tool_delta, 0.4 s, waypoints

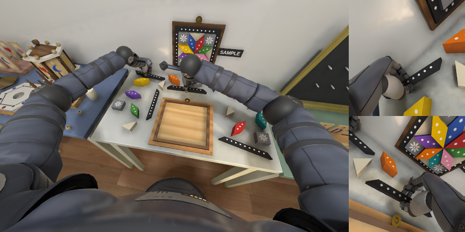R 64 439 475, 0 100 0, 23 0 97, 14, tips 15 32 124, 24 61 126, 6 62 125, -10 40 59, -21 40 54. L -156 473 629, 4 99 10, -35 10 -93, 4, tips 15 -34 124, 15 -63 125, 6 -44 66, -10 -40 59, -21 -40 53. Base. Camera 491, 0 83 56, 100 0 0

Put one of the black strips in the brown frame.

R482473467500501472486t501514496i499492497m500494497r500501498l500501498 L500500500500500500496t501489497i502510497m500499497r500499498l500499499 B500500500
